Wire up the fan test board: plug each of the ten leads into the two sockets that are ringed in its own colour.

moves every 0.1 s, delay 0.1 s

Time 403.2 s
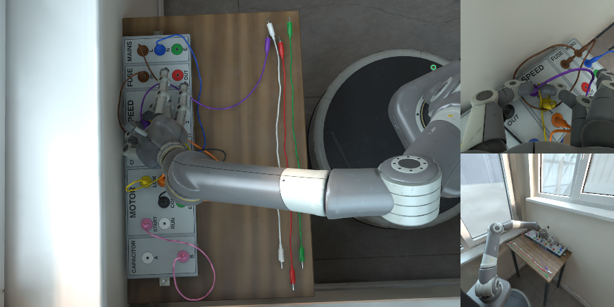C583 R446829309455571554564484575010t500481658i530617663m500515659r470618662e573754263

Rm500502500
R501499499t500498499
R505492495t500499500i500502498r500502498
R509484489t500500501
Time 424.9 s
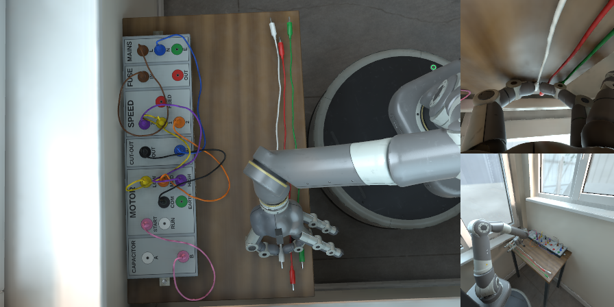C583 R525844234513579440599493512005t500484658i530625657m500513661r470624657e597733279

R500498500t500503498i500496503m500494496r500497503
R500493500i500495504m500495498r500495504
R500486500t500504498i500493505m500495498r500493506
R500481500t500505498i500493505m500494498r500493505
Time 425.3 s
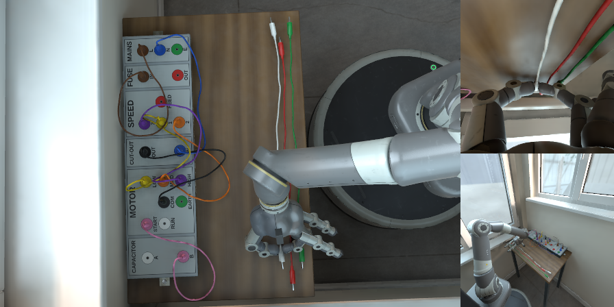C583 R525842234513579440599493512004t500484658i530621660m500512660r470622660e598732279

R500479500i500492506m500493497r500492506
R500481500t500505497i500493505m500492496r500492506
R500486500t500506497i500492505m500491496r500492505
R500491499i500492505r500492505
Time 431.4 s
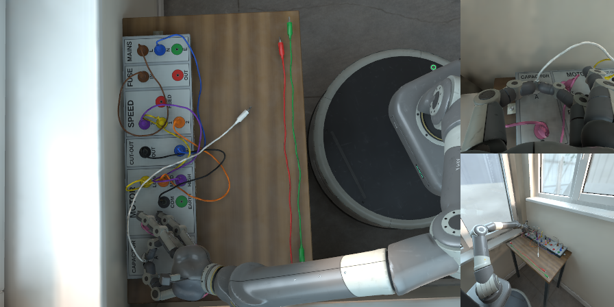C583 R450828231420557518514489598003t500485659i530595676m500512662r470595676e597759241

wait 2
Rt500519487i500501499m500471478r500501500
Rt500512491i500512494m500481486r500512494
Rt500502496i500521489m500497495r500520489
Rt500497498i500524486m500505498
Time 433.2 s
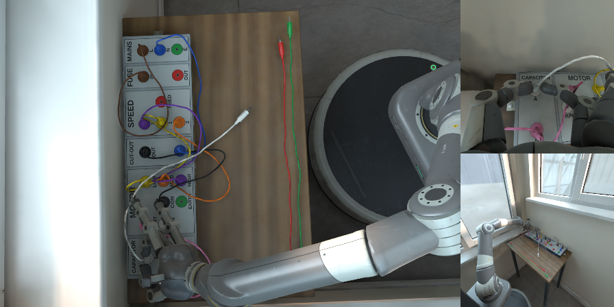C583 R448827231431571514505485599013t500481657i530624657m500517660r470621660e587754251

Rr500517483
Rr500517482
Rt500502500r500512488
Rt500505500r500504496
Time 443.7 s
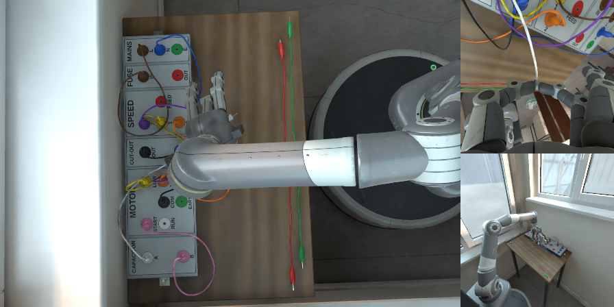C583 R490809301508589545468460586004t500484658i530594676m500512660r470594676e582740277

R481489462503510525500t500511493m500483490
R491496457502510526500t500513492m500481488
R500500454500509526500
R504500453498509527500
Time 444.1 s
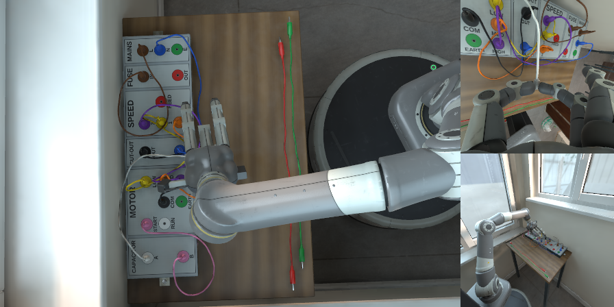C583 R484806285485586548495451587004t500485659i530594676m500512660r470594676e589738273

R504501453497509527500
R502501453495509526500
R498501454494508526500
R485501459493507526500
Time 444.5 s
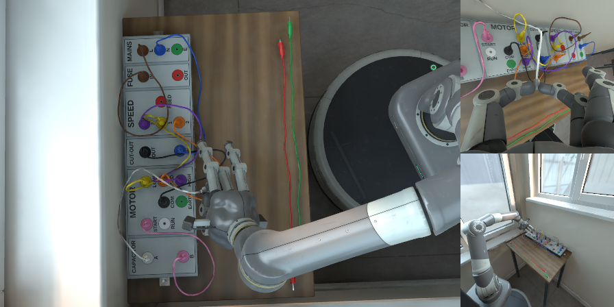C583 R484806265458578547526460588004t500485659i530594676m500512660r470594676e603736268

R470500465492506525500
R458499476491505523500
R453499485491504521500
R460506492493503515500
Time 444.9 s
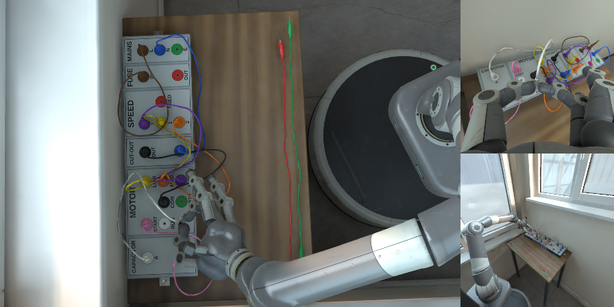C583 R470806251437564544544484588004t500485659i530594676m500512660r470594676e605742258

R472515496496501509500
R485521499
R495525501
R499527501t500512493m500483490
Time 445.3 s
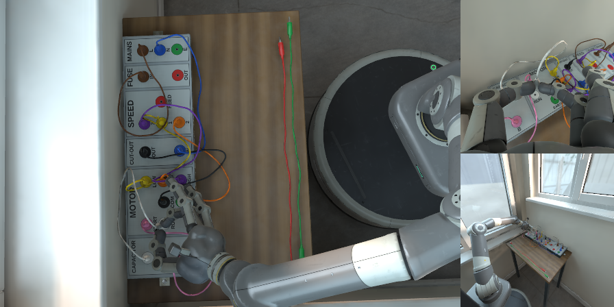C583 R460813249430558542547493588004t500485659i530594676m500512660r470594676e599749250

R500528501t500508495i500499501m500488494r500499501
R500524501t500506496m500491496
R501516501m500491495
R501508501t500507496m500490494
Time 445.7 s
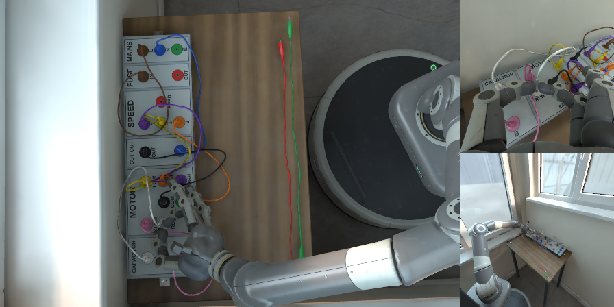C583 R459824249430558542547493588004t500485659i530594677m500512661r470594677e598753246

R500503500i500501499r500501500
Rm500488493r500501499
Rt500509495m500486492
Rt500510494m500484491
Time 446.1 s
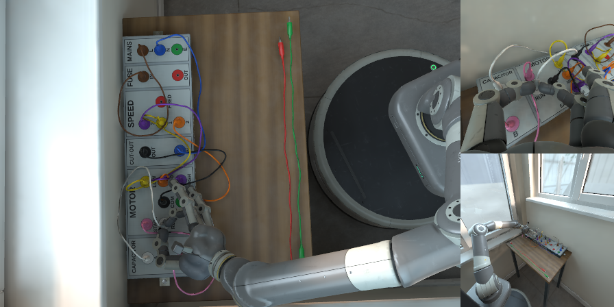C583 R460825249430558542547493588004t500485659i530594676m500512661r470594677e598754245

R500500500500500501500t500513492m500479487
R500501501500500502500t500515491m500477485
R500503501t500515490
R500504501t500516490m500476484
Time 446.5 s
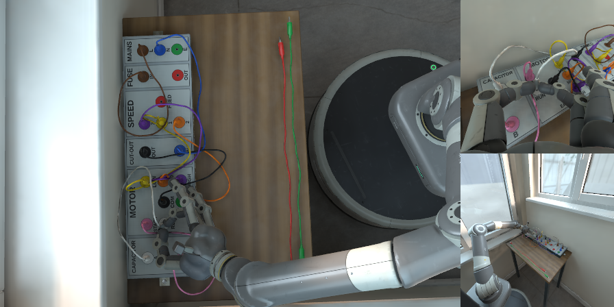C583 R460825249429557542547494588003t500485659i530594676m500512661r470594676e599754245

R500504501
R501504501
R501504501500501500500
R501504501501501499500
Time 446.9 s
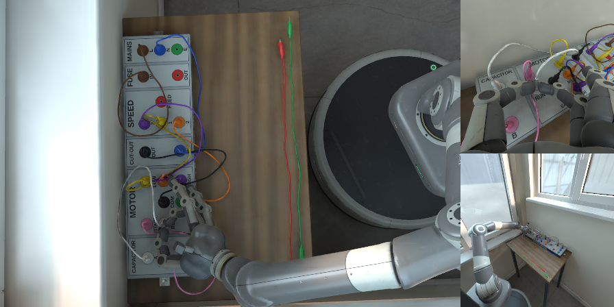C583 R460827249429557542547493588003t500485659i530594676m500512661r470594676e599755244

R501504501502501499500
R501504502503501499500
R501504502502501498500
R500505502501501499500
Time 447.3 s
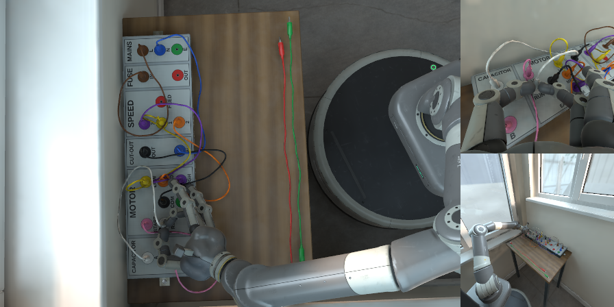C583 R460828249431556545546488588003t500485659i530594676m500512661r470594676e598757243

hold
hold
hold
R500500500500500500500
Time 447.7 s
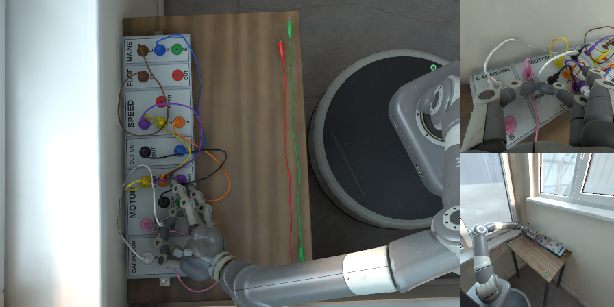C583 R460828249431556545547487588003t500485659i530594676m500512661r470594676e598757243

hold
hold
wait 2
Rt500514491i500504498m500479486r500504499
Rt500507495i500515492m500490493r500516492
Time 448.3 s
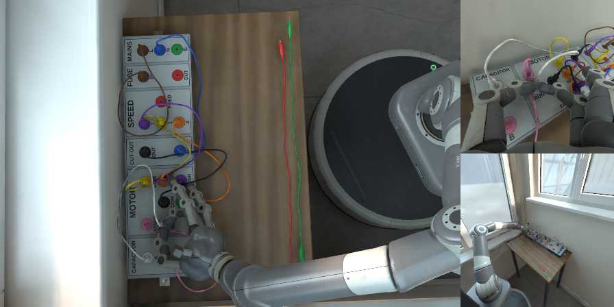C583 R460828249431556545546487588003t500485659i530594676m500512661r470595676e598757243

Rt500499498i500526484m500501498r500519489
Rt500497499i500522487m500505499r500520487
Rt500496499i500519486m500506499r500516489
Ri500511492r500512491
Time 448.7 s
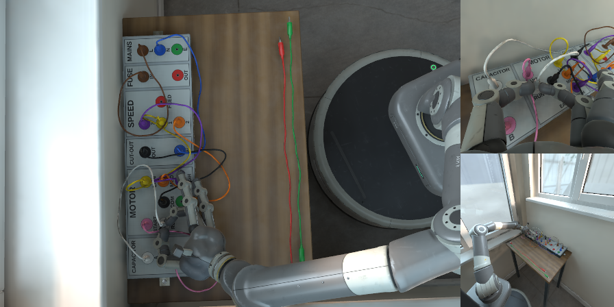C583 R460828249431556545547487588007t500483658i530618663m500514660r470615664e598757243

Rt500497499i500506495m500502500r500507494
hold
R498500501499501497500t500498500m500499500
R497498503497503492500i500499501r500503497
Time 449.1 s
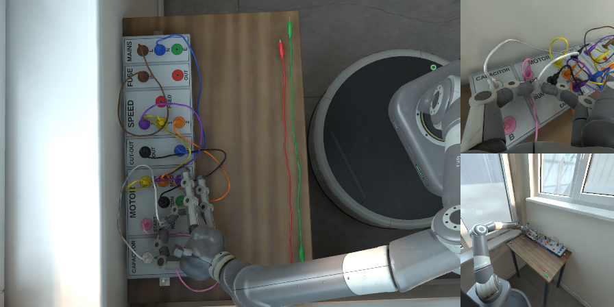C583 R460828249431557545547487588013t500480657i530626656m500517660r470622659e598757243

R495496505496503488500t500500501
R494495505495503487500
R496496503496502491500t500502500
R498498501
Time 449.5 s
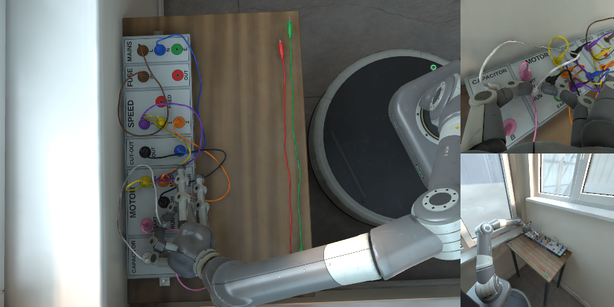C583 R458827251444570544549485586013t500480658i530625657m500516660r470622659e589754249

R500499500500500499500
hold
hold
hold
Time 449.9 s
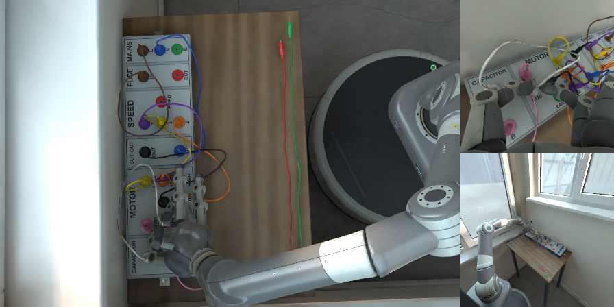C583 R458827251445571544548484586012t500481658i530625657m500516660r470622659e587754251

R501500500t500504500m500496500r500502498
R502500500
Rt500504500m500495500
R500502501t500501500m500495500r500503497
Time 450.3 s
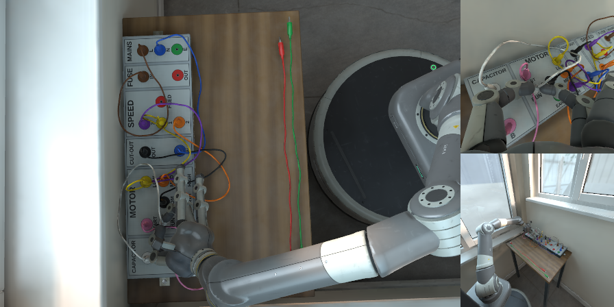C583 R458827251445571544548484586006t500484658i530625657m500514660r470621660e587754251

R500504501t500503498i500499501m500494497r500503497
R500505501t500512493i500496503m500481489r500500499
R499506500t500520487i500493506m500471479r500497503
R499508501t500522485i500493506m500468475r500494505
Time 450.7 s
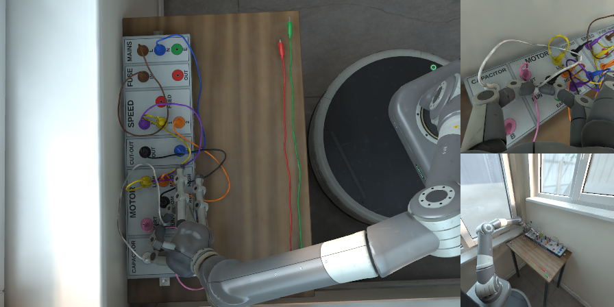C583 R458827251445571544548485586005t500484658i530622659m500512660r470619662e587754251

R499510501t500522485i500492506r500494505
R500511502t500522485i500492506m500467475r500493505
R500511502i500492506r500494504
R500513502i500492505r500496503
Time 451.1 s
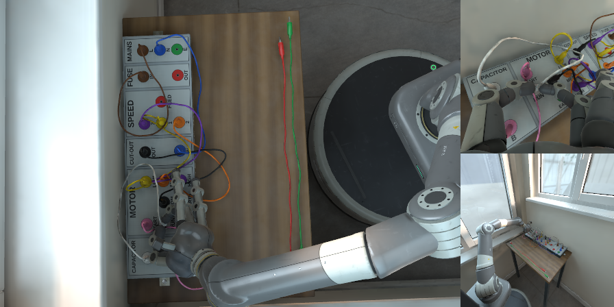C583 R458829251444571543548485586005t500484658i530613666m500512660r470611668e587755250

Ri500492505r500495503
hold
Ri500493504r500498501
Ri500493504r500497502
hold
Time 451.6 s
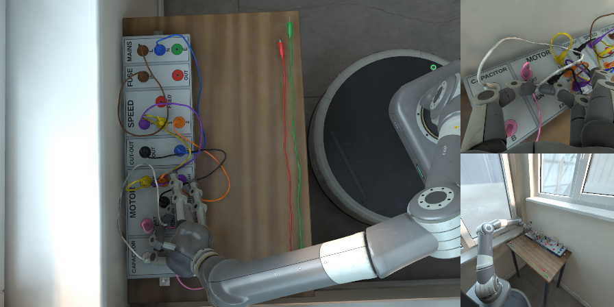C583 R458829251444571543548485586005t500484658i530605672m500513660r470606671e587755250

hold
Ri500495502r500499500
hold
R500510503
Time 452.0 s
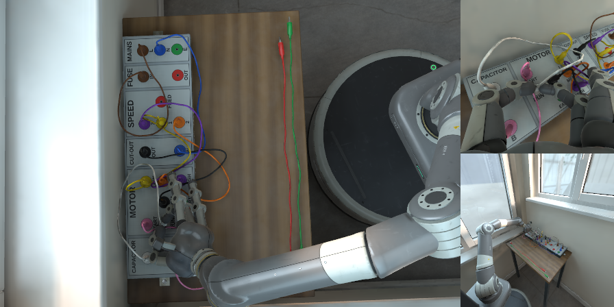C583 R458829251444571543548485586005t500484657i530602673m500513660r470603673e587755250

R500504503i500495502r500497501
R500500503t500520487i500497501m500469477r500498501
R500499503t500512492i500509495m500481487r500508495
Rt500501498i500520488m500498497r500516490
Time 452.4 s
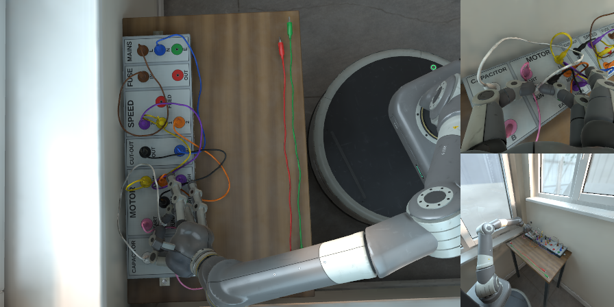C583 R458829251445571543548485586004t500484658i530598675m500512660r470601673e587755250

Rt500496500i500518489m500506500r500521485
Rt500496500i500518487m500507500
Rt500496500i500511491m500507501r500509492
Rm500503500
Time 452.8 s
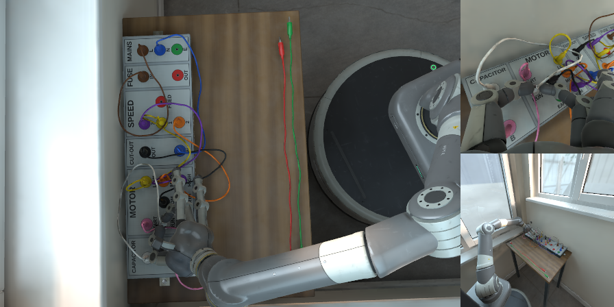C583 R458829251445571544548484586012t500481658i530620661m500517660r470622659e587755250

Rr500502498
R503497498t500500501m500499500
R510489495t500501500
R515481492t500501500
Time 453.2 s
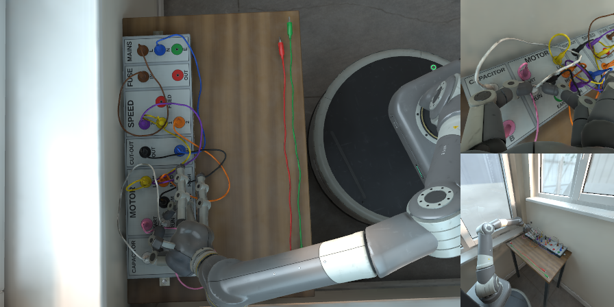C583 R458828251445571544548484586015t500479658i530625657m500518660r470624657e587754250

R518476490
R519474489497501500500
R521468489490504500500
R525466490483506499500
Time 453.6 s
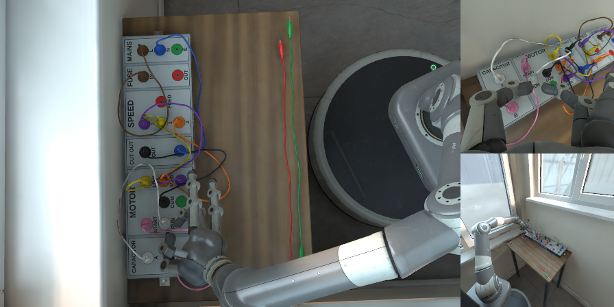C583 R467817246445573542549488586014t500480658i530625657m500517660r470624657e596747255

R530469489477508497500
R534477488473510495500
R536488488472511494500
R536496488472512493500
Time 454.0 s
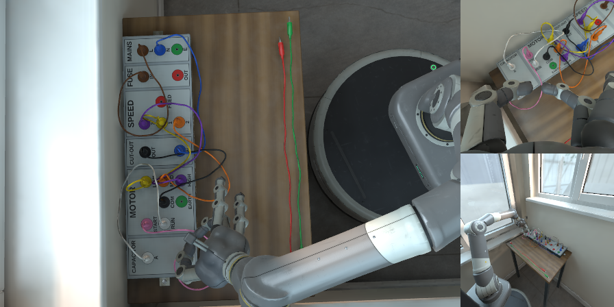C583 R481805241453586520561516578014t500480658i530625657m500517660r470624657e604735270

R536498487472513491500
R534499488473513489500
R533499489475513487500
R532499489476513486500
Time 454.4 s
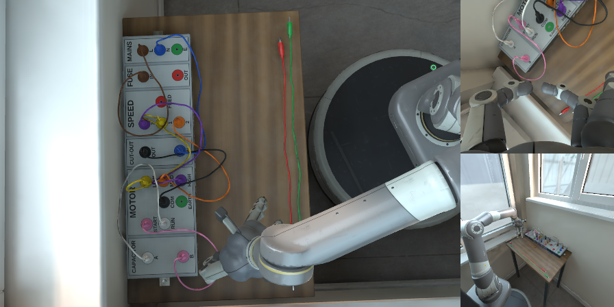C583 R495804235464593494575533557014t500480658i530625657m500517660r470624657e608729282

R533499488477512485500
R535500488477512483500
R536500487478513481500
R539502486479512480500
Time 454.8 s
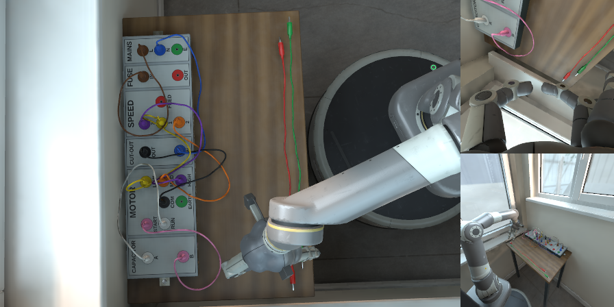C583 R512804229483591463593528526014t500480658i530625657m500517660r470624657e612725298

R543506484480511478500
R538518486483510480500
R524538491489506487500
R511552496495502493500
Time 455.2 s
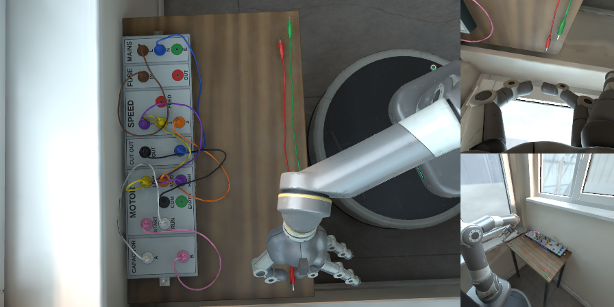C583 R528807222499582443600506506014t500480658i530625657m500517660r470624657e614724304

R503553499498501497500
R500543501
R500529501
R500517500
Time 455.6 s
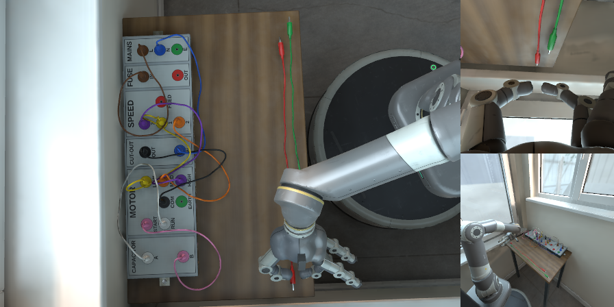C583 R531830221503579438600500504014t500480658i530625657m500517660r470624657e609726293

R501507500
R500501501
hold
hold
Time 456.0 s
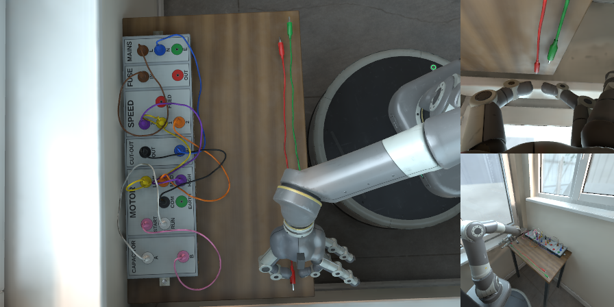C583 R531833221502579438600500504014t500480658i530625657m500517660r470624657e609726292

R500508500
R500516500
R500520500
R501520500
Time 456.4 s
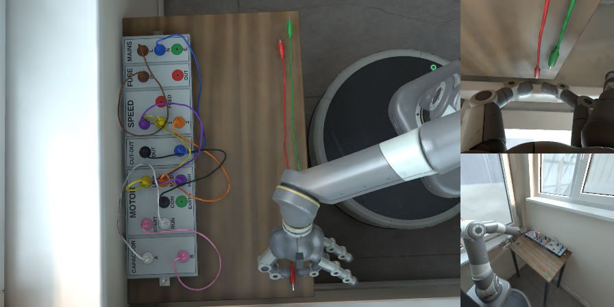C583 R531837221502579439600500504014t500480658i530625657m500517660r470624657e607727290

R501517500
R500512500
R500506501
hold
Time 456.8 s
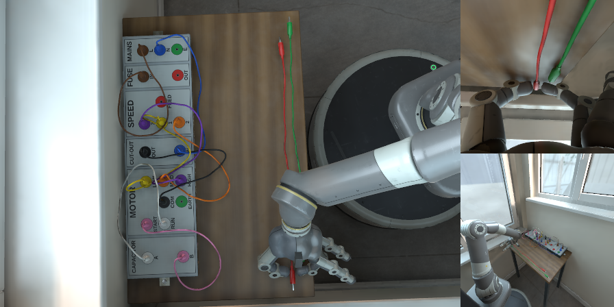C583 R531844221502579439600500504014t500480658i530625657m500517660r470624657e605729286

hold
Rt500504500m500496500
Rt500505500m500495500
Rm500495500
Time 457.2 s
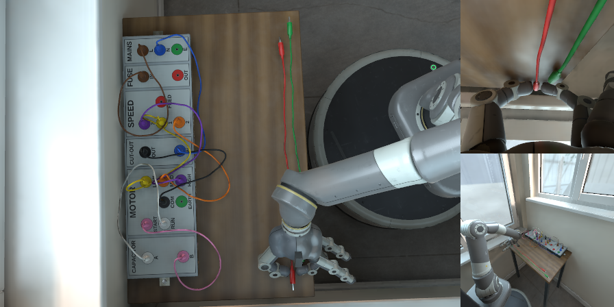C583 R531844221502579439600500504009t500482658i530625657m500515660r470624657e604729286

Rt500504500m500495500
Rt500499500m500499500
Rt500501498i500497503m500495497r500498502
R500499499i500495505r500496504
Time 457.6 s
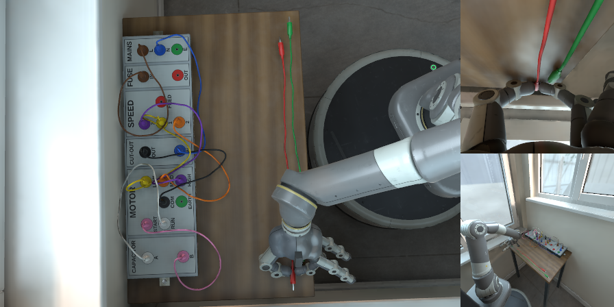C583 R531844221502579439600500504006t500483658i530624657m500513660r470624657e604729286

R500494499t500504498i500494505m500495497r500495504
R500488500r500494505
R500482501i500497502m500495498r500494505
R500479500t500504498i500493505m500494497r500493506
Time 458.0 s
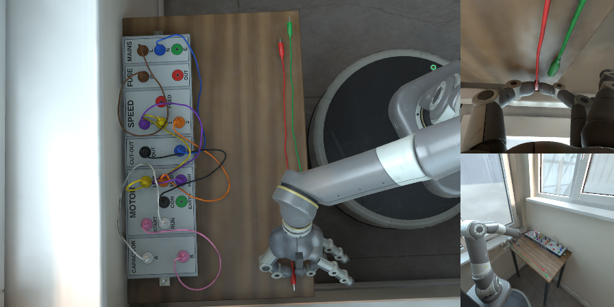C583 R531839221502579439600500504004t500484658i530618662m500512660r470618662e606727289

R500480500t500505498i500492506m500493497r500492506
R500484500i500492506m500492496r500492506
R500490500t500506497i500492505r500494504
R500494500i500492505m500491496r500494504
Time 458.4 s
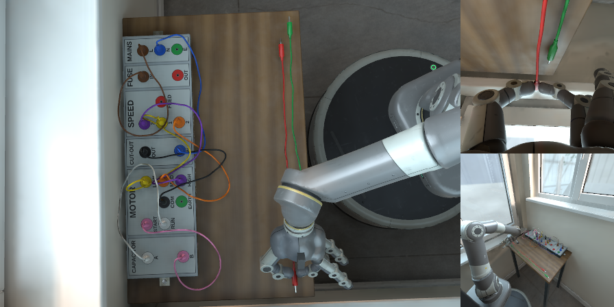C583 R531832221502579439600500504004t500484658i530611668m500512660r470610669e609726293

Ri500492505
Ri500492505r500496502
hold
Rm500491495r500497501
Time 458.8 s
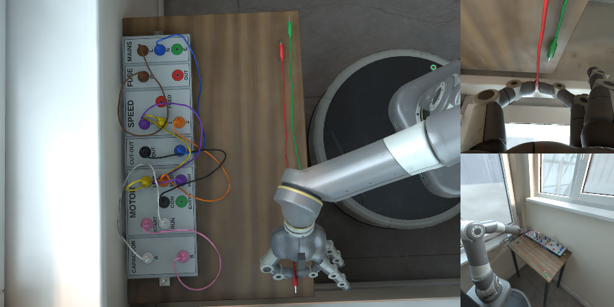C583 R531831221502579439600500504004t500484658i530601674m500512660r470604672e609726293

R499498500t500507496m500490494r500496502
R495488502501500500500t500509495m500487492r500495502
R491476506502500500500m500486492r500495503
R487463509504500499500r500495502
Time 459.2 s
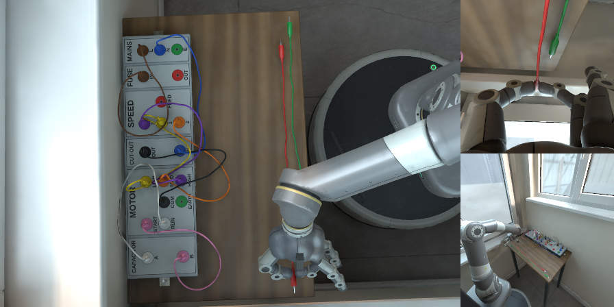C583 R530828222502579439600500504004t500484658i530599675m500512660r470600674e609726294

R483455511505500499500r500496502
R474458517507500498500t500511494m500483490
R466465524508500498500t500512493m500482489r500499500
R465480535510500497500i500501499m500481488r500501499
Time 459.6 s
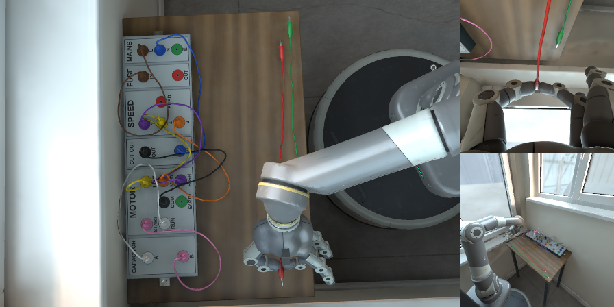C583 R520810229504584446600498503004t500485658i530599675m500512661r470596676e609725296

R470491545511499496500t500513492m500480487r500503498e478510477
R476497550514498493500i500502498m500479487r500505498
R481500549517497489500t500514491m500479486r500505498
R486501537520497485500i500502499m500478486
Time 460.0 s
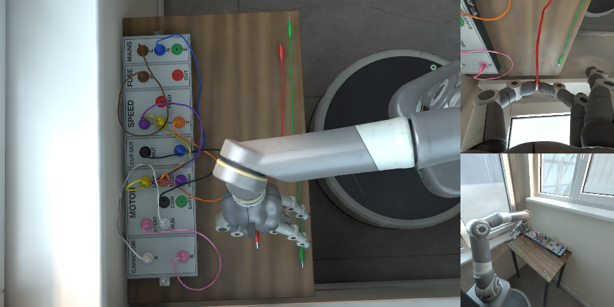C583 R508805249512592464599489504004t500485658i530600674m500512661r470599674e600729287

R490501522523496484500t500515491m500477485
R493502511527496489500
R495502508529496495500t500515490i500499500m500476484
R498501508529496503500
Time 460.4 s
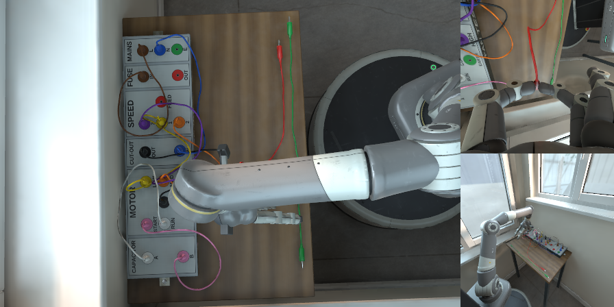C583 R504805260530595504595470500004t500485659i530601673m500512661r470601673e581742273

R497502512528495509500t500516489i500498501m500475483r500499500
R494501525527495512500
R489502539526495513500t500517488i500498501m500474482r500498501
R486502548524496509500
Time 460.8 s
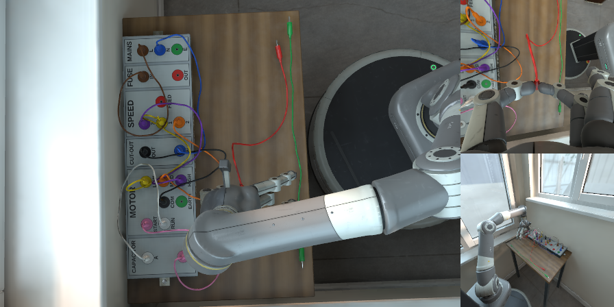C583 R502806269515591539599484497004t500485659i530600674m500512661r470600674e586743266

R484502552522498506500t500518487i500498501m500473480r500498501
R482503554519499503500
R483502555517499502500t500519486i500498501m500471479r500497501
R480501555515499502500
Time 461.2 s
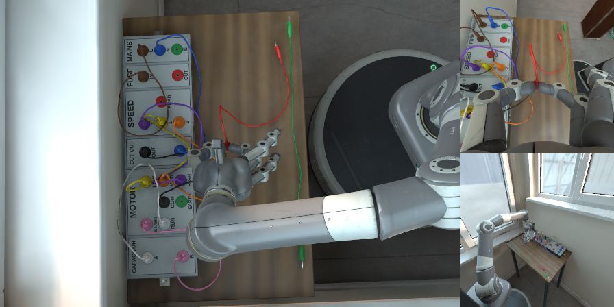C583 R494806293507576565600493496004t500485659i530598675m500512661r470598675e587745262

R475501552513499502500i500497501r500498501e481510501
R465501543510499501500
R455501532509499501500
R448501520508499501500
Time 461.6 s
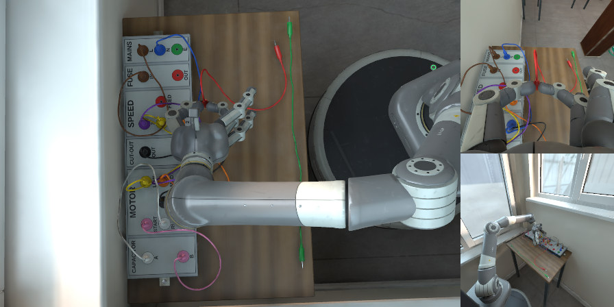C583 R481805314506563577600496496004t500485659i530595676m500512661r470596676e578751262

R446501512507499501500
R454507507505499501500
R465515505503499501500
R480517502
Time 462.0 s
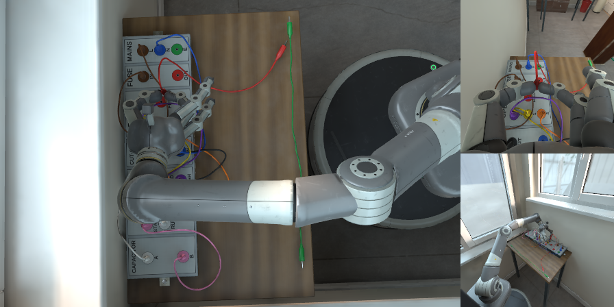C583 R460807318505556583600498495004t500485659i530595676m500512661r470595676e557768264

R492516501
R499510500t500518487i500499501m500473481r500499501
Rt500515490i500497502m500477485r500496502
Rt500512492i500494503m500482489r500493503
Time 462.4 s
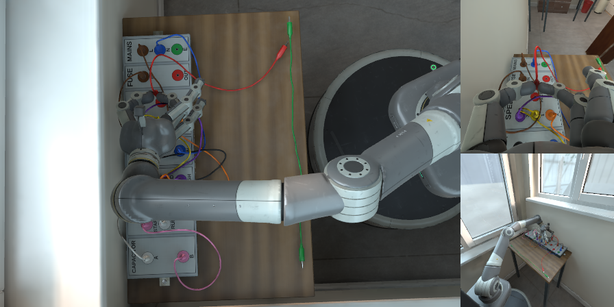C583 R457813319504556583600498496004t500485659i530594677m500512661r470595677e552774265

Rt500510494i500496501m500486492r500496501
Ri500499500r500499500
Ri500503499r500503499
R500502500
